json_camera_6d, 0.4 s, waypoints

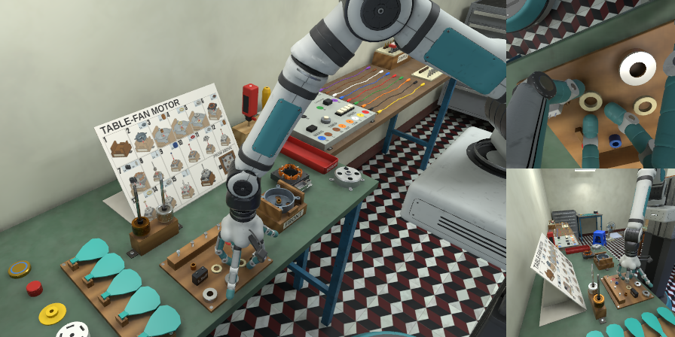R -30 225 973, -4 82 57, -88 -31 37, 32, tips 0 -24 147, 111 -36 130, 14 19 147, -14 19 147, -112 -36 130. Base. Camera 761, 4 -82 -57
{"arm": {"position": [-0.030, 0.225, 0.973], "rotation": [-0.481, 0.482, -0.732, -0.876, -0.305, 0.374], "gripper": 0.032, "thumb": [0.000, -0.024, 0.147], "index": [0.111, -0.036, 0.130], "middle": [0.014, 0.019, 0.147], "ring": [-0.014, 0.019, 0.147], "little": [-0.112, -0.036, 0.130]}, "base": [0.000, 0.000, 0.000]}

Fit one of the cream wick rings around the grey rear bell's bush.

{"arm": {"position": [-0.030, 0.225, 0.973], "rotation": [-0.481, 0.482, -0.732, -0.876, -0.305, 0.374], "gripper": 0.019, "thumb": [0.000, -0.017, 0.147], "index": [0.112, -0.036, 0.129], "middle": [0.010, 0.014, 0.147], "ring": [-0.010, 0.013, 0.147], "little": [-0.114, -0.037, 0.128]}, "base": [0.000, 0.000, 0.000]}
